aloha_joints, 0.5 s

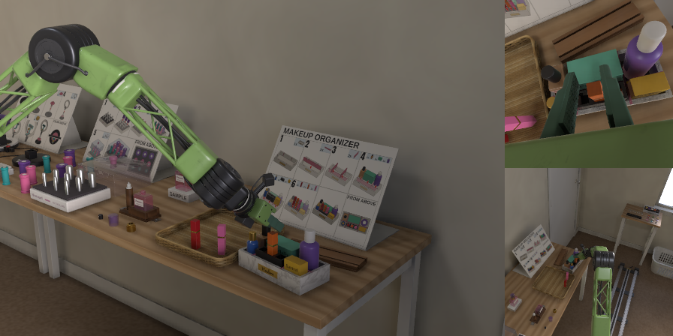R joints 12 49 83 71 44 67, 1087 -55 131, 51 57 -65, 75 -66 0, 28. Torso joints 552. Base. Camera 1181 -1486 745, -10 95 -31, 99 11 0
[0.210, 0.863, 1.451, 1.247, 0.776, 1.161, 0.27, 0.552, 0.000, 0.000, 0.000]

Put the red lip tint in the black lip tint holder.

[0.096, 0.681, 1.697, 1.099, 0.337, 1.640, 0.43, 0.552, 0.000, 0.000, 0.000]
